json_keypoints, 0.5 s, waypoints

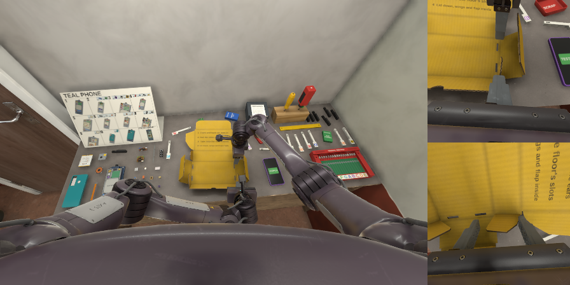R 534 -109 853, 1 0 -100, 100 -2 1, 68. L 378 -109 868, 68 -2 -73, -3 -100 0, 0. Base. Head 0 57. Camera 125 -1 1612, 54 0 -84, 0 -100 0
{"right": {"points": [531.9, -109.1, 973.5, 489.4, -108.3, 852.9, 577.6, -110.0, 854.1]}, "left": {"points": [296.5, -107.5, 955.5, 377.9, -119.4, 867.6, 378.4, -99.4, 867.6]}, "base": [0.0, 0.0, 0.000], "head": [0.000, 1.000]}

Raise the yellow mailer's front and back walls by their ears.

{"right": {"points": [516.4, -108.2, 982.5, 472.7, -107.6, 862.6, 559.6, -109.1, 862.5]}, "left": {"points": [307.2, -105.0, 935.1, 404.5, -116.8, 865.1, 404.9, -96.6, 865.1]}, "base": [-0.1, 0.0, 0.000], "head": [0.002, 1.000]}
